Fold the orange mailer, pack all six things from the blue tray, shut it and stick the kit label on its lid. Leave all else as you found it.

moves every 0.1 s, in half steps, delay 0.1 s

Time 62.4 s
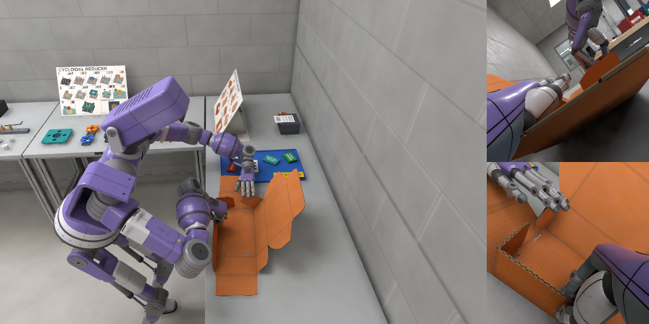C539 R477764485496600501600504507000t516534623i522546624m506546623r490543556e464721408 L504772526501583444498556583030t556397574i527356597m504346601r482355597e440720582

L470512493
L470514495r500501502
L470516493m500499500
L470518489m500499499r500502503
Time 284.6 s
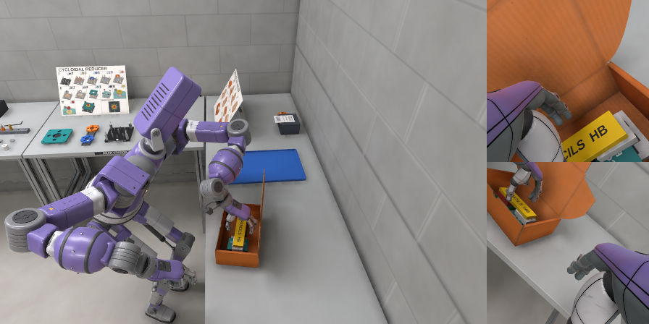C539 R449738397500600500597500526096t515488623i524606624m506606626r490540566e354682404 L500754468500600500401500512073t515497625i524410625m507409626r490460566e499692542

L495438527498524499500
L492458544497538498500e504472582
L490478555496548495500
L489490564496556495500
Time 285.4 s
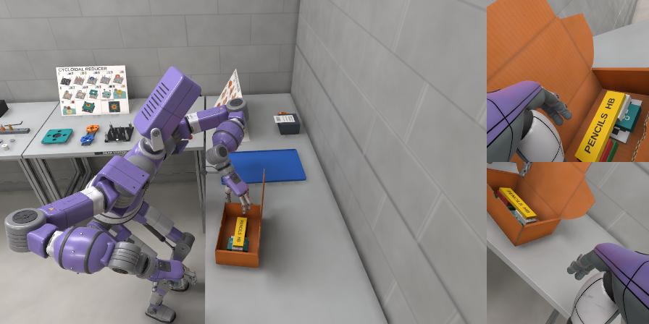C539 R449738397500600500597500526096t515488623i524606624m506606626r490540566e354682404 L497744490505600492432509573073t515497625i524410625m506409626r490460566e495690586

L488498577496566495500
L484500572495560497500
L480500563495550497500
L485500540497532498500
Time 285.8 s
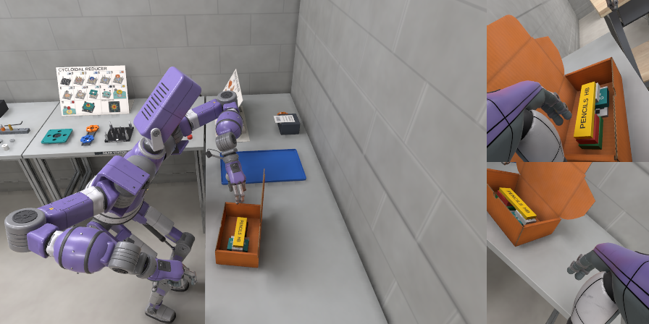C539 R449738397500600500597500526096t515488623i524606624m506606626r490540566e354682404 L493743505504599487468514594073t515497625i524410625m506409626r490460566e482694608

hold
L498500503
hold
hold
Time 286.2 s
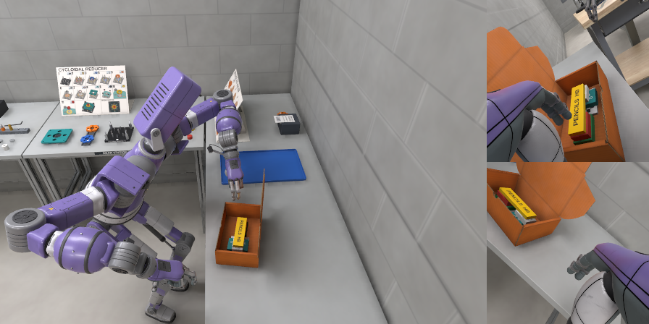C539 R449738397500600500597500526096t515488623i524606624m506606626r490540566e354682404 L492743507504599486474514596073t515497625i524410625m506409626r490460566e480695611

hold
hold
R500492500e500494500 L501492498e500506500
R500478500e497480501 L501478498e502514501
R500462500e497468501 L500462500e500516500
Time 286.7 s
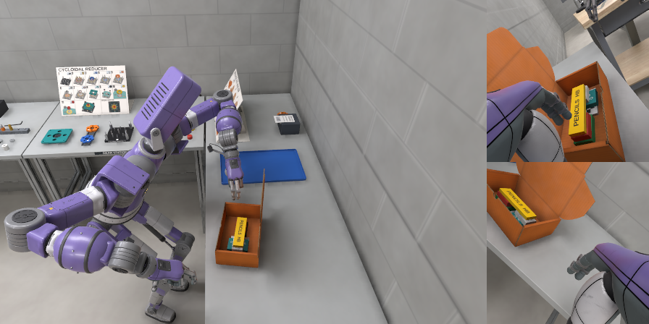C539 R449736397500600500597500526096t515488623i524606624m506606626r490540566e354680404 L492741507504599486474514596073t515497625i524410625m506409626r490460566e480696611

R501448498499500497500e497462501 L500448500e498510499
R500448500e497460498 L500448500499502497500e499500497
R500450500e498458496 L500452500e498490496
R500454500e500458496 L500454500500500500500e498486496
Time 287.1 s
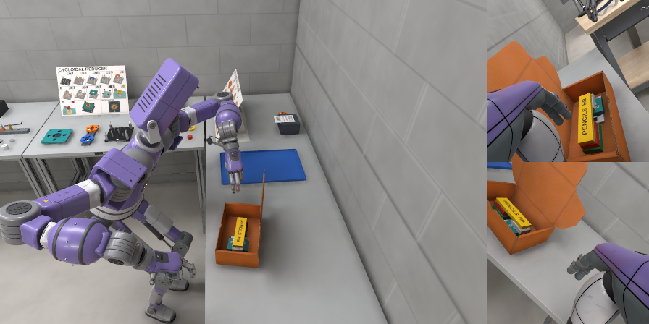C539 R449726397502600500597499526096t515488623i524606624m506606626r490540566e353672403 L492730507505599486475515596073t515497625i524410625m506409626r490460566e480696611

R500454500e499456497 L500454500e497486493
R500458500e500458496 L500458500e497490493
R500462500e500458496 L500462500e495494492
R500478500501500503500e503462495 L500478500e494502491
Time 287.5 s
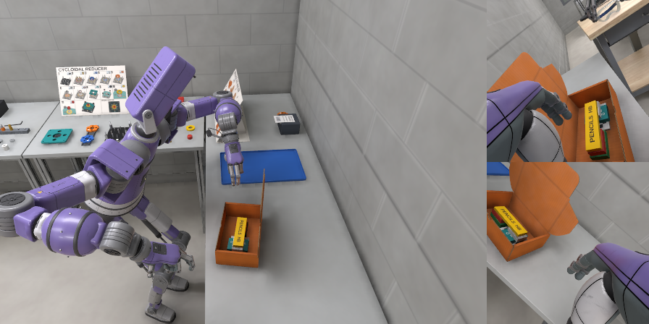C539 R449716397502600500597499526096t515488623i524606624m506606626r490540566e353663403 L493721507504599486475515596073t515497625i524410625m506409626r490460566e479694609

L500496500501500503500e495514492
Le499514495
L500502500500500500500
R500498500 L500498500
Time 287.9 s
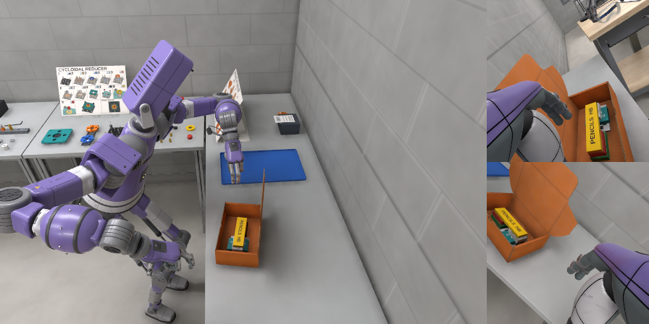C539 R449716397500600500597500526096t515488623i524606624m506606626r490540566e354660402 L492721507503599486474514596073t515497625i524410625m506409626r490460566e478696608

hold
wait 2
B500499501
B501495504
B503488509
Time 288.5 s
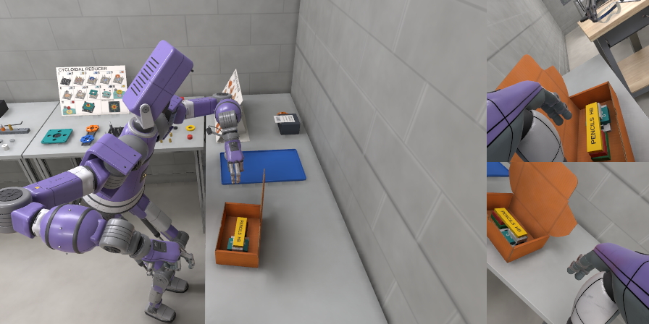C539 R449716397500600500597500526096t515488623i524606624m506606626r490540566e354660401 L492721507504599486474514596073t515497625i524410625m506409626r490460566e478696608

B505480514
B507473518
B508469522
B508467524
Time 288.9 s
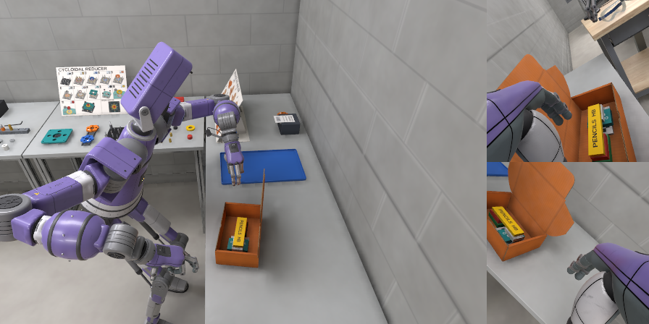C539 R454716390500600500595500530096t515488623i524606624m506606626r490540566e360660389 L493721502504599486470514594073t515497625i524410625m506409626r490460566e473696602

B509465525
B509466524
B508468522
B507473519
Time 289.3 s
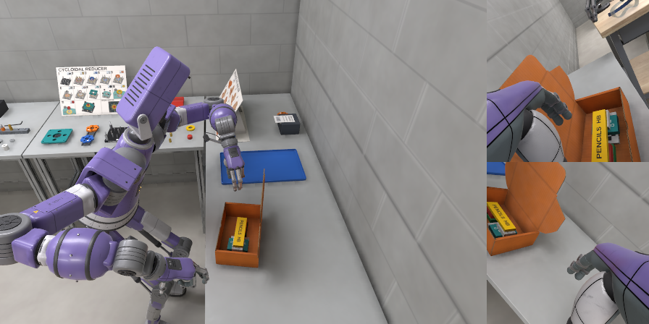C539 R463716380500600500593500537096t515488623i524606624m506606626r490540566e369660373 L494721495505599487464514592073t515497625i524410625m506409626r490460566e467696593

B505479515
B503486510
B501494505
hold
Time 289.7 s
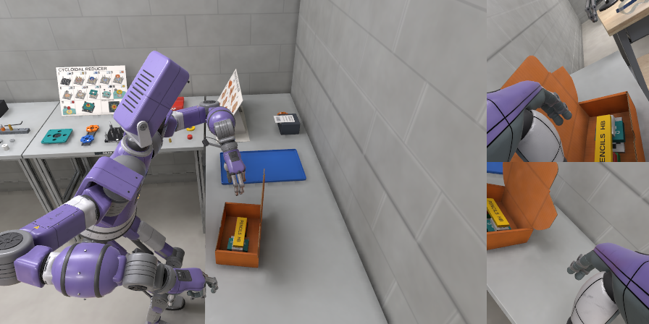C539 R468716375500600500592500540096t515488623i524606624m506606626r490540566e373660366 L494721490506599487460514591073t515497625i524410625m506409626r490460566e464696589

hold
hold
hold
hold
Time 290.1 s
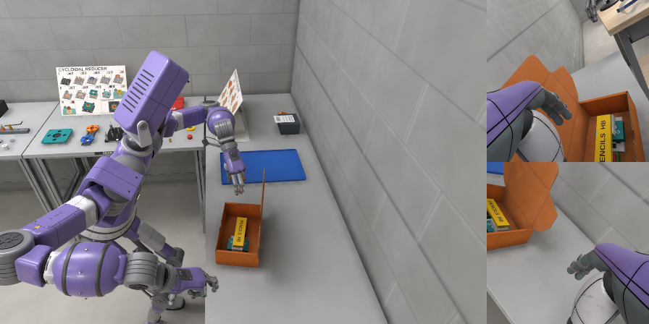C539 R468716376500600500592500540096t515488623i524606624m506606626r490540566e373660366 L494721491506599487460514591073t515497625i524410625m506409626r490460566e464696589

hold
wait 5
E499500
E486501
E459503
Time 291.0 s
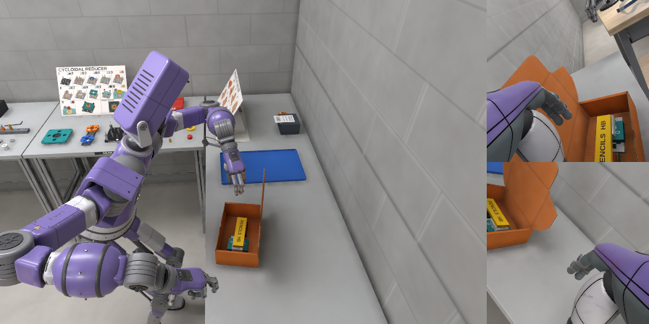C539 R468716375500600500592500540096t515488623i524606624m506606626r490540566e373660366 L494721491506599487460514591073t515497625i524410625m506409626r490460566e464696589

E424506
E392509
E367511
E355512
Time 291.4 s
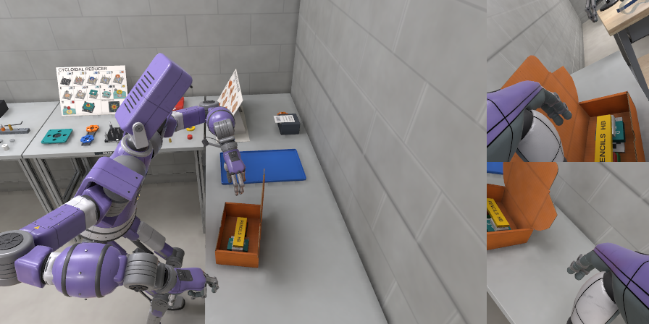C539 R468716375500600500592500540096t515488623i524606624m506606626r490540566e373660366 L494721491506599487460514591073t515497625i524410625m506409626r490460566e464696589

E356512
E372511
E400509
E437505
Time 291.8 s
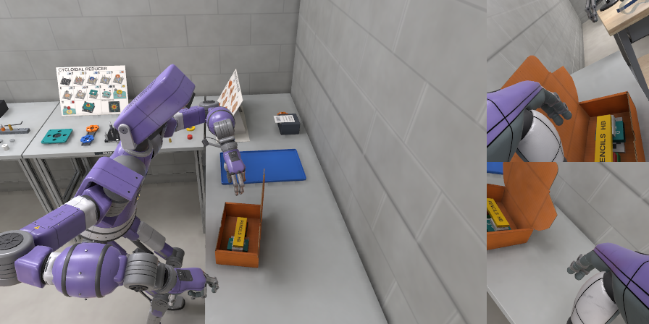C539 R468716375500600500592500540096t515488623i524606624m506606626r490540566e373660366 L494721491506599487460514591073t515497625i524410625m506409626r490460566e464696589

hold
hold
hold
hold
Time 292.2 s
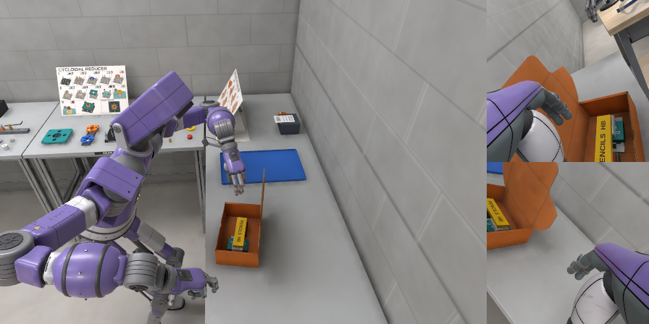C539 R468716375500600500592500540096t515488623i524606624m506606626r490540566e373660366 L494721491506599487460514591073t515497625i524410625m506409626r490460566e464696589

hold
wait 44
R503500503502500499500t500503501i500498501 L501504497501502497500
R519500516512496493500t500510502i500489502m500494500 L508520480504512488500
R540500532527490488500t500516501i500484501m500488500 L513540461508524476500
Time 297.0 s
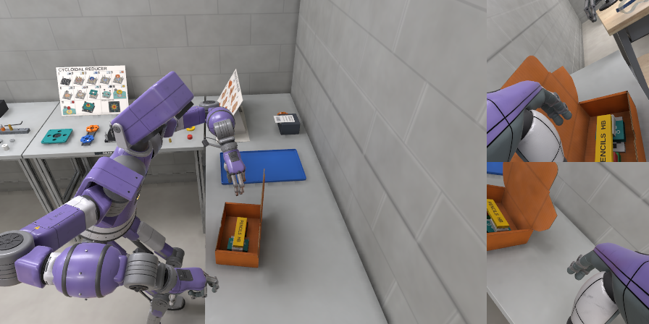C539 R469716377502600503591497541096t515491624i524603625m506605626r490540566e374661365 L495722490509599488463515592073t515497625i524410625m506409626r490460566e465697588

R555502546536486482500 L517558447512534464500
R562504552542486480500t500509499i500491499m500489499 L515564441513540459500
R566502559546486479500t500509500i500490500m500488500 L508570442514542457500
R569502560547484478500i500494500m500488500 L505570445513538459500
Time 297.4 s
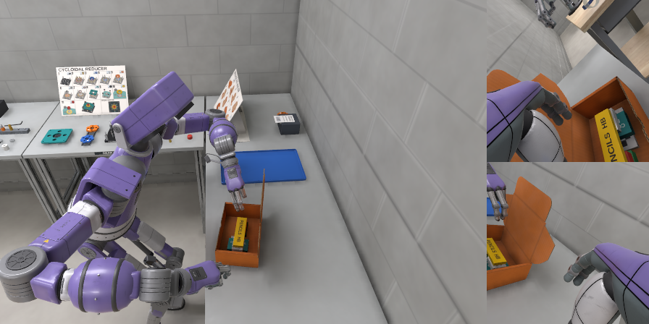C539 R482716389513594532585472546067t515506624i523586625m506590625r490540566e383671360 L499735478533594491493512599073t515497625i524410625m506409626r490460566e472705578

R572504561547484478500t500507500i500495500m500495500 L502574454511532466500
R568506558546484479500i500497500m500495500 L501574468507524474500
R549504540532490484500t500504500i500497500m500498500r500500499 L500556483505514485500
R522502520t501518497i500490499m500490498r500500497 L498534494502506493500
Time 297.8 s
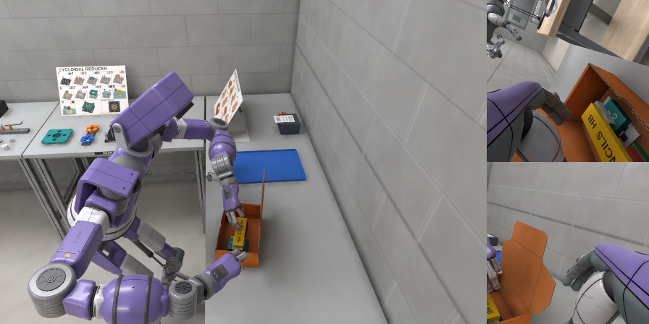C539 R495716401520578560574448542053t515513624i523581625m506582625r490540566e397680357 L500749471548587490512505599073t515497625i524410625m506409626r490460566e472712573

R504500505503500497500t500502500i500499500m500499500r499500500 L497522499
Rt500497500i500502500r500500501 L498522501
Rm500503501 L500522500500500500500
L502516499
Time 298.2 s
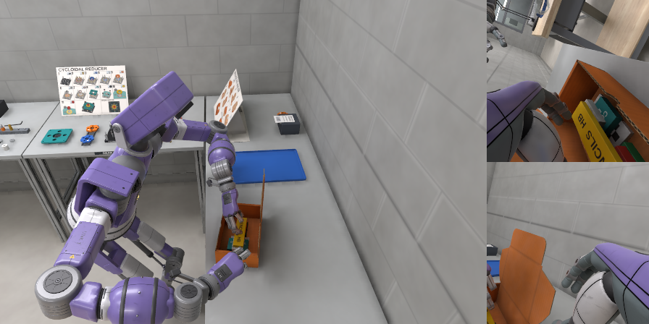C539 R496716401521576561574447542050t515515624i523580625m506580625r490540566e398681357 L499753471549587489513505599073t515497625i524410625m506409626r490460566e471715573

Rt500498500
L500500500
hold
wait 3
Re498508501 Le500500500
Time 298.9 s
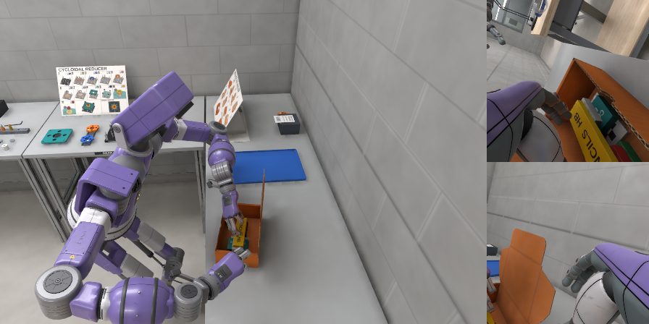C539 R496716401521577561574447542052t515514624i523580625m506580625r490540566e398681357 L500754471549586489513505599073t515497625i524410625m506409626r490460566e471715572

hold
hold
hold
Re498510501 Le500500500
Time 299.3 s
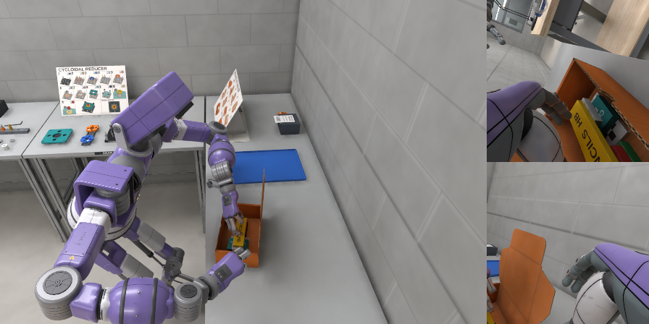C539 R496716401521577561574447542052t515514624i523580625m506580625r490540566e397682357 L500754471549586489513505599073t515497625i524410625m506409626r490460566e471715572

hold
hold
Re498508501
hold
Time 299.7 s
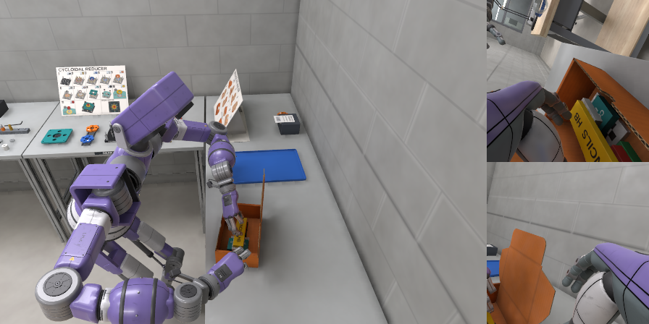C539 R496716401521576561574447541052t515514624i523580625m506580625r490540566e397683357 L500754471549586489513505599073t515497625i524410625m506409626r490460566e471716572

hold
Re499498503
Re499500503
Re498520501 Le498500501
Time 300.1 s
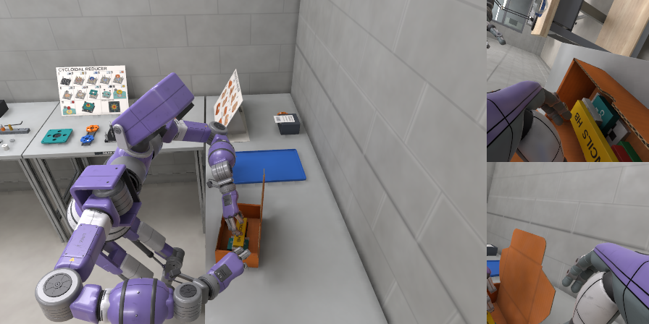C539 R496716401521576561574447541052t515514624i523580625m506580625r490540566e397684357 L500754471549586489513505599073t515497625i524410625m506409626r490460566e471716573

hold
hold
hold
R500502500
